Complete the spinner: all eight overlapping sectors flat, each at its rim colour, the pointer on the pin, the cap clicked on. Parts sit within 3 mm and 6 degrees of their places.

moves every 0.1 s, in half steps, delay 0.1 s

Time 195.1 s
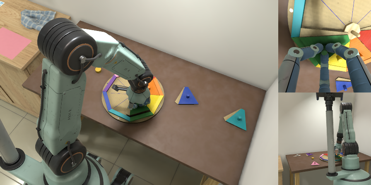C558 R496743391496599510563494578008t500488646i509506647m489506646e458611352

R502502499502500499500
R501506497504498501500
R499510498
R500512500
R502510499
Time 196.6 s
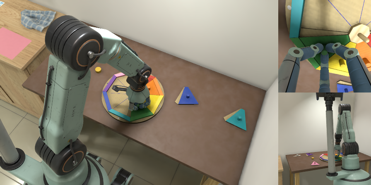C558 R497748390499600500562500578008t500488646i509506647m489506646e461614356

hold
Rm506496497
Rt500504498i495498498m504497498
Rt500501499i498499499m502499499
R500502500t500499500i501501500m499501500
Rt500497500i503502500m497502500
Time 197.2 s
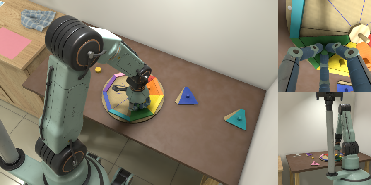C558 R497748390499600500562500578010t500487646i510506647m488506646e461614356

Rt500495500i504503500m495503500
Rt500492500i509505500m493504500
Ri507504500m495503500
Rm498502500
hold
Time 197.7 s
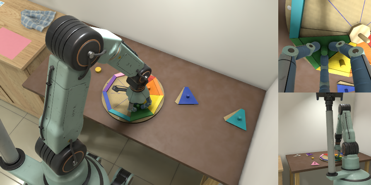C558 R497748390499600500562500578025t500480646i517510646m482510646e461614356

R500498500
R500492500
R502484499
R504468501
R511454500500498500500
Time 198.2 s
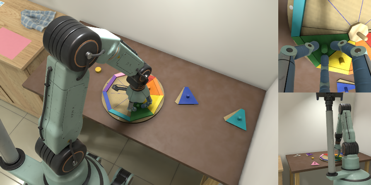C558 R497745390499600500562500578028t500478646i519511647m482511646e460613355

R535454496500492500500
R563466492500486500500
R588482490500480500500
R602494487499476498500
R604500488499476498500
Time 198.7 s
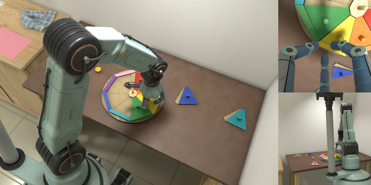C558 R512736388499600500552500586028t500478646i519511647m482511646e461612352

R606500488499476498500
R608502487499474498500
R606502488499474498500
R608502487499476498500
R606500488499476498500
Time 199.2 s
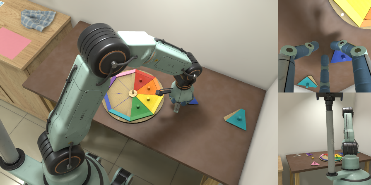C558 R544736384499600500528500596028t500478646i519511647m482511646e481622356

R604500488499476498500
R606502488499474498500
R608502487499474498500
R606500488501476497500
R604500488502476499500
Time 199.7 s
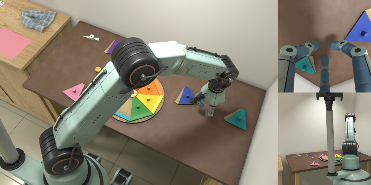C558 R573736380499600500505500600028t500478646i519511647m482511646e499636357

R608502487499476498500
R608506487499476498500
R602512489501476497500
R584522491501480497500
R560528496501486497500
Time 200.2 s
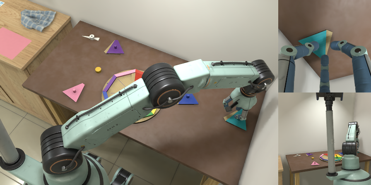C558 R598738377499600500484500599028t500478646i519511647m482511646e515656355

R533520497
R513510500499498498500
R503502501
hold
hold
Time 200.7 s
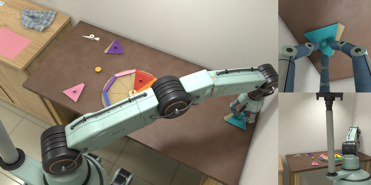C558 R604742376500600500480500598028t500478646i519511647m482511646e521670353

R502506499
R502514499
R502522499502500499500
R503526501
R502524499
R500522500t500504500i496497500m503498500
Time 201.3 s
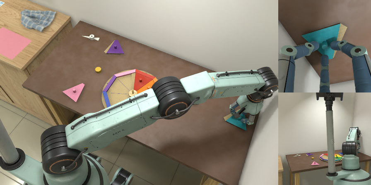C558 R605747376500600500480500598028t500478646i519511647m482511646e522672353

R500516500
R500510500t500504500i496497500m504498500
Rt500504500i495498500m504498500
Rt500504500i495498500m504498500
R500500500t500504500i495498500m504498500
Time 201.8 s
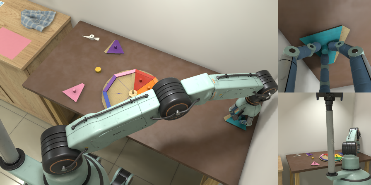C558 R605750376500600500480500598018t500483646i515508647m485509646e522672354

Rt500504500i495497500m504497500
Rt500504500i495497500m504497500
Rt500499500i499499499m500499500
Rt500503498i495497496m504498497
R500502500t500506497i491494494m509495495
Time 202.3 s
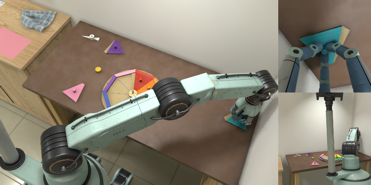C558 R605750376500600500480500598011t500486647i510506647m488506647e522672354

Rt500508496i490494494m510495494
hold
Ri491495495m508496495
R500494500
R500484500
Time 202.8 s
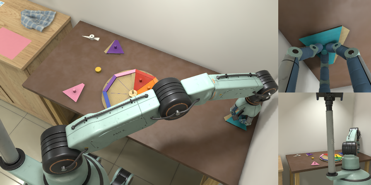C558 R605750376500600500480500598008t500487646i510506646m490506646e522672354

R498464501
R490446501
R465436504
R437438508502498499500
R412456510
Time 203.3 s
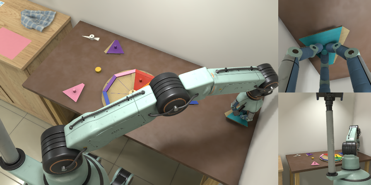C558 R602739377500600500480500598008t500487646i509506646m489506646e518663354

R396476512502498499500
R390492512502498499500
R388498512502498499500
R388500512503498501500
R390500512503498501500
